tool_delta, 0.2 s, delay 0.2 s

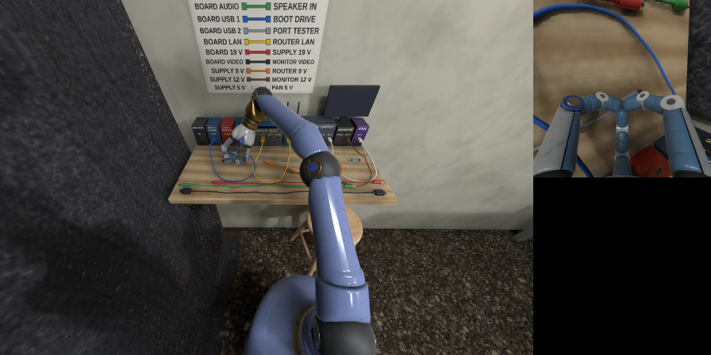R -137 435 552, -49 84 -22, -75 -27 61, 5, tips 0 -10 133, 10 5 133, -9 5 133. Base. Head 0 44. Camera 440, 0 69 72, 100 0 0

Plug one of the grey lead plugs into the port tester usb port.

R503502502500500500495t500504497i494497497m506497496 B500500500
